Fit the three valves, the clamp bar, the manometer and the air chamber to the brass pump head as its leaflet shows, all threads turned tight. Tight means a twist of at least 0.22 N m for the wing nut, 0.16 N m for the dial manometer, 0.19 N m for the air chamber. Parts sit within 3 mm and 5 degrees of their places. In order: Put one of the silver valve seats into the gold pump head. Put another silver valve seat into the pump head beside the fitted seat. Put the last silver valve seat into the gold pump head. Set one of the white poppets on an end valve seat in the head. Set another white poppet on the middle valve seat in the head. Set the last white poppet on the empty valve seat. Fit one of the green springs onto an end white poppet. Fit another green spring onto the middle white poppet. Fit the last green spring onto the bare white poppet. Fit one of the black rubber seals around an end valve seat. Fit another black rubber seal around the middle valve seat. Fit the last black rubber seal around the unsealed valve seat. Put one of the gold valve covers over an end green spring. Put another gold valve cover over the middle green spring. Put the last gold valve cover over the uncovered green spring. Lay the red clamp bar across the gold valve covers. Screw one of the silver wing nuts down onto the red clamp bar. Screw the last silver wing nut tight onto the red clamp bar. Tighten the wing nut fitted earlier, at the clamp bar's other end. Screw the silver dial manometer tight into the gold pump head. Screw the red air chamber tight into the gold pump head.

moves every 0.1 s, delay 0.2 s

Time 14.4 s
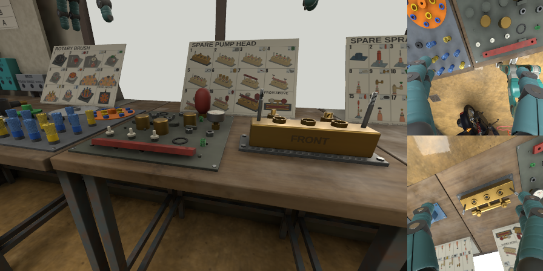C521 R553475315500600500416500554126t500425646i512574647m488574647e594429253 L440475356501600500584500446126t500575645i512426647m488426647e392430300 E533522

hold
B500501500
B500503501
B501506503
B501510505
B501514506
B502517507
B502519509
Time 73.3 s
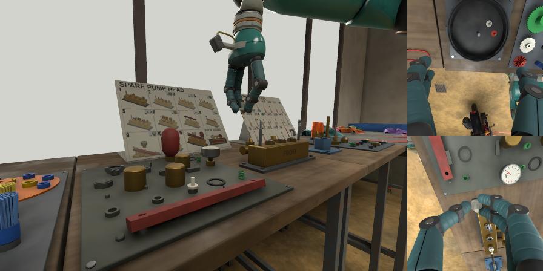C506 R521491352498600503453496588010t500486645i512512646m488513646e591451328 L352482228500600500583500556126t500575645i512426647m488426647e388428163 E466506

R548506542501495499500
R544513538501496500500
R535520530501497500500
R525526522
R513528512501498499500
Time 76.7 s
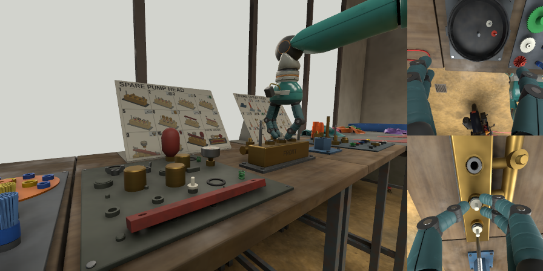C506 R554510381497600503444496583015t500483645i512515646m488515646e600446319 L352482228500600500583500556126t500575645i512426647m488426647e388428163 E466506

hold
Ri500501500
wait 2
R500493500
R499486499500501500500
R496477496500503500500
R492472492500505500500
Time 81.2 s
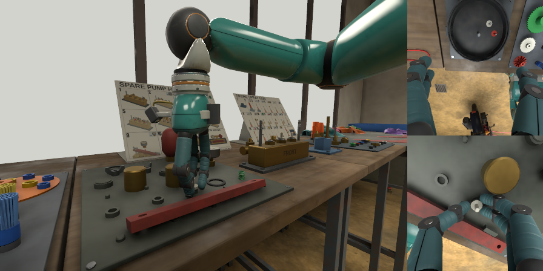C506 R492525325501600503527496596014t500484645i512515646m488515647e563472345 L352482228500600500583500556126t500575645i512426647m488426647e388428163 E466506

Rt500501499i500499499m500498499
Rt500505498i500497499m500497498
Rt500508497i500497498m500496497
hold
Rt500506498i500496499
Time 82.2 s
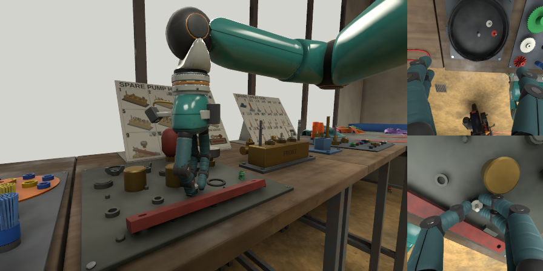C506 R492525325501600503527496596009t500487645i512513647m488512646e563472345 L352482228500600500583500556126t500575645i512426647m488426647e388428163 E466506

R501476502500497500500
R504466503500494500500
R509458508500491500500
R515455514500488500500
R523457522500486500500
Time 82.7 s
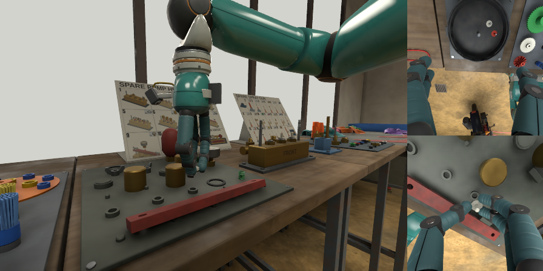C506 R493515326500600504522496597009t500486645i512513646m488512646e564467344 L352482228500600500583500556126t500575645i512426647m488426647e388428163 E466506

R530462528500484499500
R537470535500483499500
R542477540500481500500
R546484542500480500500
R546489543500480499500
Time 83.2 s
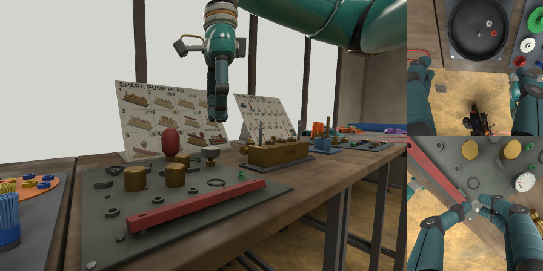C506 R506494339499600504496496600009t500486645i512513646m488512646e578456338 L352482228500600500583500556126t500575645i512426647m488426647e388428163 E466506

R546494544500480499500
R545499543500481500500
R541507538501483500500
R534514531501486500500
R525524523501489499500
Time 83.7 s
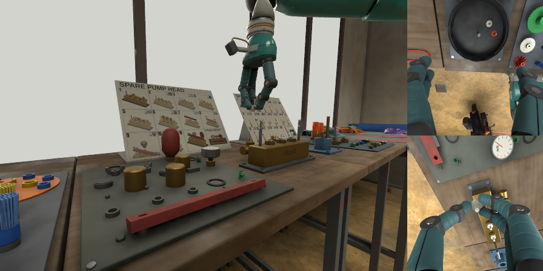C506 R531489362498600502462497592009t500486645i512513646m488512646e595449324 L352482228500600500583500556126t500575645i512426647m488426647e388428162 E466506

R517531516501491499500
R509531509501494500500
R504527504500497500500
R500519501
R499512500
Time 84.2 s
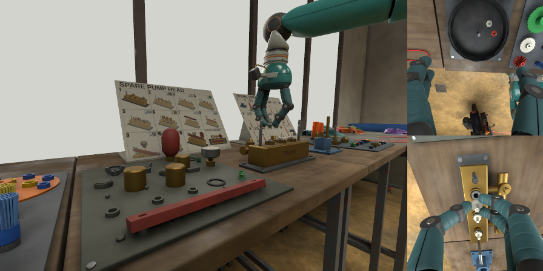C506 R543502373497600503445496583009t500486645i512513646m488512646e599446320 L352482228500600500583500556126t500575645i512426647m488426647e388428162 E466506

R500505499
hold
R500500500
hold
hold
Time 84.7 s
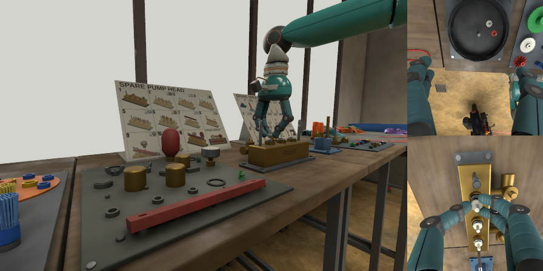C506 R543508373497600503444496583009t500486645i512513646m488512646e599447320 L352482228500600500583500556126t500575645i512426647m488426647e388428163 E466506

R499500500
R499501500
R500503500
R500505500
R500505500
R500504500
hold
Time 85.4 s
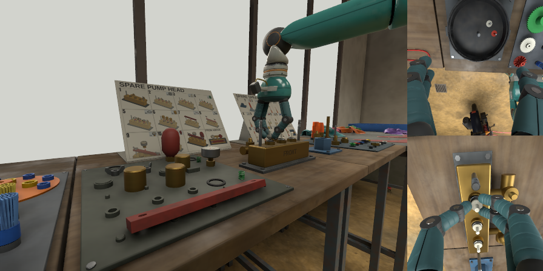C506 R543509373497600503444496583009t500486645i512513646m488512646e599447320 L352482228500600500583500556126t500575645i512426647m488426647e388428163 E466506

R500501500
hold
hold
Rt500504499i500497499m500497499
Rt500501500i500499500m500499500
Rt500499500i500501500m500501500
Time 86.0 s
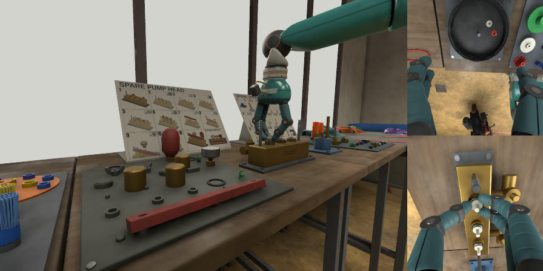C506 R543510373497600503444496583009t500486645i512513646m488512646e598447320 L352482228500600500583500556126t500575645i512426647m488426647e388428163 E466506

Rt500498500i500502500m500502500
Rt500497500i500504500m500504500
Ri500503500
Rm500503500
Rt500499500m500502500
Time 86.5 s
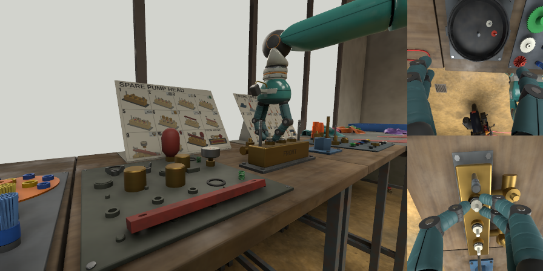C506 R543510373497600503444496583014t500484645i512515646m488514647e598447320 L352482228500600500583500556126t500575645i512426647m488426647e388428163 E466506

Rt500499500
Rt500499500
hold
Ri500501500
hold
R500499500
R500492500
R500484500
R500473500500497500500
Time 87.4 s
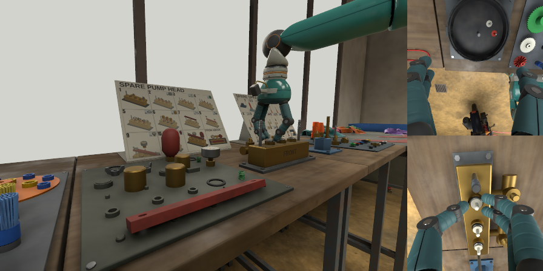C506 R543509373497600503444496583019t500482646i512518647m488517647e598447320 L352482228500600500583500556126t500575645i512426647m488426647e388428163 E466506

R499466499500493500500
R495466494500488500500
R490472487500482500500t500496500i500504500m500504500
R482481479500476500500
R476491472500470500500t500496500m500504500
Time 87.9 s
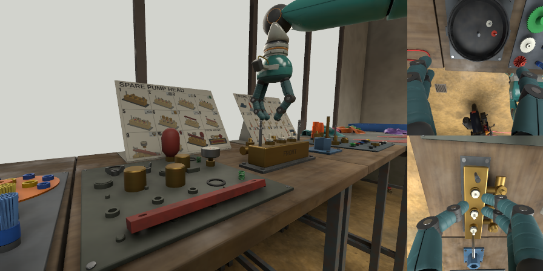C506 R541494371497600503434496575019t500482646i512518647m488517647e598446320 L352482228500600500583500556126t500575645i512426647m488426647e388428163 E466506

R471500467500464500500
R469506463500460500500
R469514463500458500500
R471521466499459500500
R476530472499463500500e492508510
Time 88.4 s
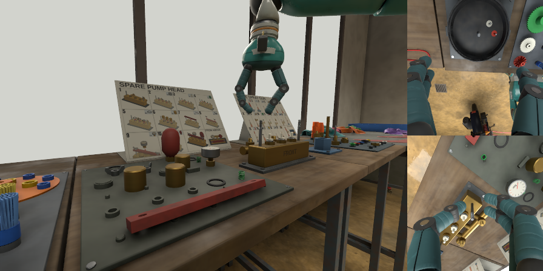C506 R527492355496600501402496521028t500477646i512522647m488522647e597447322 L352482228500600500583500556126t500575645i512426647m488426647e388428163 E466506

R482536479499468500500
R489536487500476501500
R495533494500484501500
R499524498
R500515499499498500500
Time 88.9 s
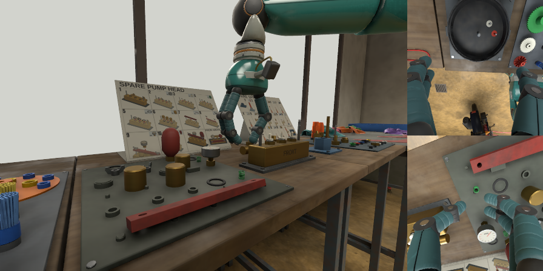C506 R517509343496600499407496463028t500477646i512522647m488522647e593452327 L352482228500600500583500556126t500575645i512426647m488426647e388428163 E466506

R500506500
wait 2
R500500500
R500501500t500505500i500496500m500495500
R500505500i500495500
R500509500t500505500i500495500m500495500
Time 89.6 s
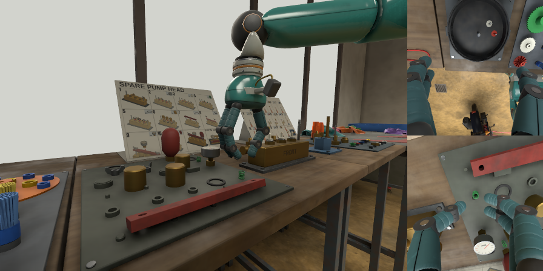C506 R517515343496600498409495459028t500477646i512522647m488522647e592454328 L352482228500600500583500556126t500575645i512426647m488426647e388428163 E466506

R500514500t500503499m500497499
R501517500t500501500m500499500
R500517500
R500514500
R500510500
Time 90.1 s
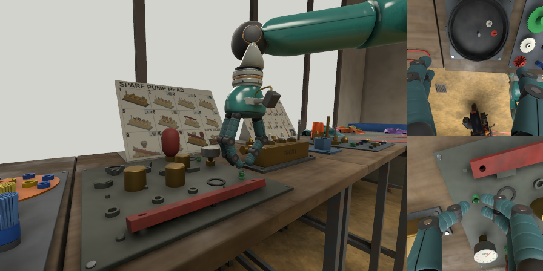C506 R517520343496600498409495459017t500483645i512517647m488516646e592455329 L352482228500600500583500556126t500575645i512426647m488426647e388428163 E466506

R500506500
R500503500
hold
hold
Rt500504500i500496500m500495500
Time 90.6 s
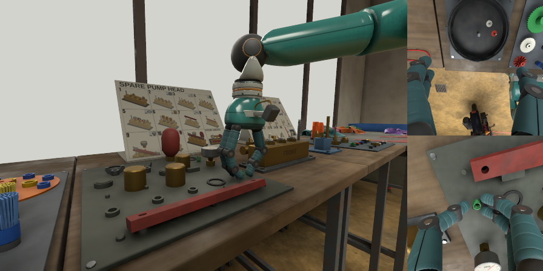C506 R517525343496600498409496459017t500482646i512517647m488517647e592457329 L352482228500600500583500556126t500575645i512426647m488426647e388428163 E466506

Rt500505500i500495500
Rt500505500i500495500m500495500
Rt500505500i500495500m500494500
Rt500505500i500495500m500494500
Rt500505500i500495500m500494500
Rt500501499i500499499m500498499
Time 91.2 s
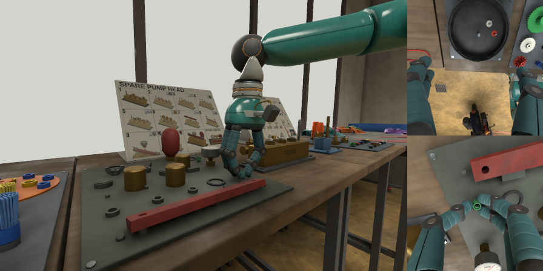C506 R517525343496600498409495459008t500487646i512512647m488512647e592457329 L352482228500600500583500556126t500575645i512426647m488426647e388428163 E466506

Rt500503498i500498498m500498498
hold
Ri500498499
hold
hold
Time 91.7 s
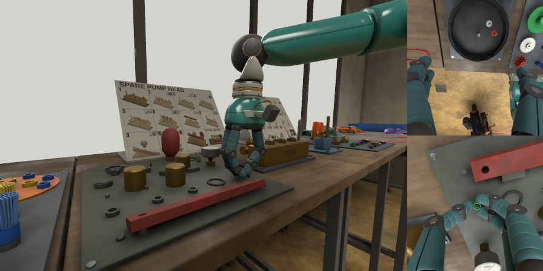C506 R517525343496600498409495459004t500489645i512510646m488509647e592456329 L352482228500600500583500556126t500575645i512426647m488426647e388428163 E466506

R500493500
R500484500500501500500
R501474502501506500500
R503465504500512500500
R509457508500518500500
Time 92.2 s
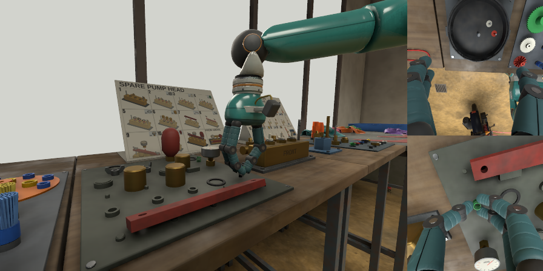C506 R517523343496600498409495459004t500489645i512510646m488509646e592456329 L352482228500600500583500556126t500575645i512426647m488426647e388428163 E466506

R515454513500522500500
R522458520500525500500
R528465526500527500500
R536474534500531500500
R543482540500534500500
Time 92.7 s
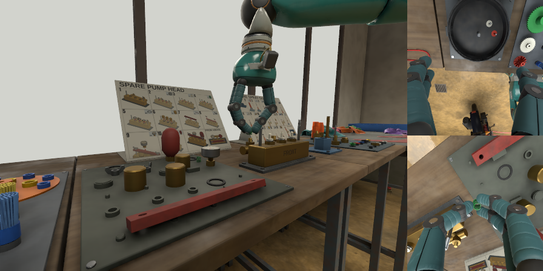C506 R523500349495600500400495493004t500489645i512510646m488509646e596448323 L352482228500600500583500556126t500575645i512426647m488426647e388428163 E466506

R547491543500535500500
R547498544500535500500e505498493
R546502544501533499500
R545505543501530499500
R539509537500524499500
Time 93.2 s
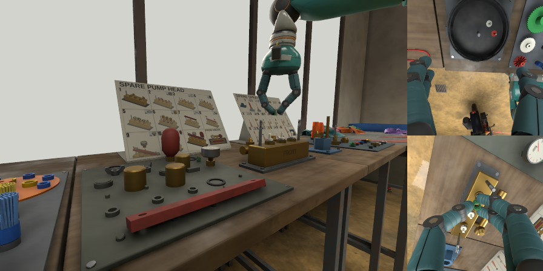C506 R546492370495600502415495552004t500489645i512510646m488509646e601443316 L352482228500600500583500556126t500575645i512426647m488426647e388428163 E466506

R532513531500518500500
R521517520501511500500
R511520511501505499500
R504516505501502499500
R501511502
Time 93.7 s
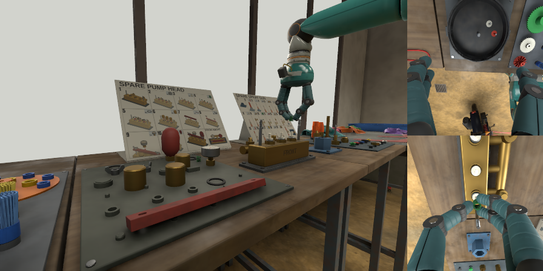C506 R565497387496600503442495582004t500489645i512510646m488509646e600446318 L352481228500600500583500556126t500575645i512426647m488426647e388428163 E466506

R500505500
hold
hold
hold
hold
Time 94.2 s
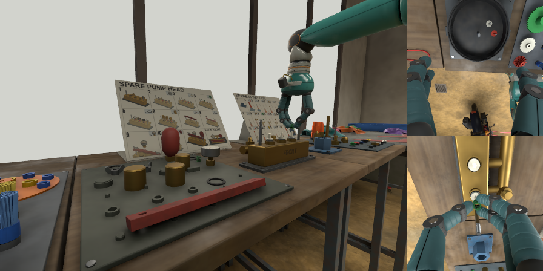C506 R566502389497600504444495583004t500489645i512510646m488509646e600446319 L352482228500600500583500556126t500575645i512426647m488426647e388428163 E466506

R500501500
R499503500
R499504499
R500505500
R501505500
R500506500
R499506500
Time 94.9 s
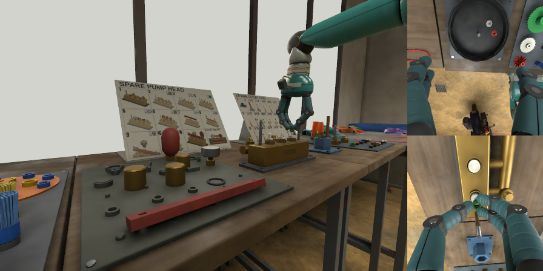C506 R566504389497600504444495583004t500489645i512510646m488509646e600446318 L352482228500600500583500556126t500575645i512426647m488426647e388428163 E466506

R499505501
R500505501
R500504500
hold
hold
